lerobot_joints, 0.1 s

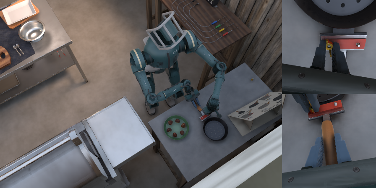R joints 72 3 -95 101 17 -86 -90, 487 106 954, 80 17 -58, 20 -98 -1, 23. L joints 80 24 -76 66 -102 95 38, 578 154 958, 1 0 -100, -4 -100 0, 13. Torso joints 415. Base. Camera 1058 -484 2849, -40 10 -91, 37 93 -6
{"right_j1.pos": 72.1, "right_j2.pos": 3.5, "right_j3.pos": -94.8, "right_j4.pos": 100.6, "right_j5.pos": 16.7, "right_j6.pos": -85.7, "right_j7.pos": -89.8, "right_grip.pos": 21, "left_j1.pos": 80.0, "left_j2.pos": 23.8, "left_j3.pos": -76.3, "left_j4.pos": 66.3, "left_j5.pos": -102.3, "left_j6.pos": 94.6, "left_j7.pos": 38.5, "left_grip.pos": 12, "t1.pos": 414.9, "forward.pos": 0.0, "left.pos": 0.0, "turn_left.pos": 0.0}

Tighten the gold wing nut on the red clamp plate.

{"right_j1.pos": 72.1, "right_j2.pos": 3.6, "right_j3.pos": -94.8, "right_j4.pos": 100.6, "right_j5.pos": 16.7, "right_j6.pos": -85.6, "right_j7.pos": -89.8, "right_grip.pos": 0, "left_j1.pos": 80.7, "left_j2.pos": 24.2, "left_j3.pos": -77.8, "left_j4.pos": 66.8, "left_j5.pos": -101.3, "left_j6.pos": 93.6, "left_j7.pos": 12.4, "left_grip.pos": 0, "t1.pos": 414.9, "forward.pos": -0.1, "left.pos": 0.0, "turn_left.pos": 0.0}
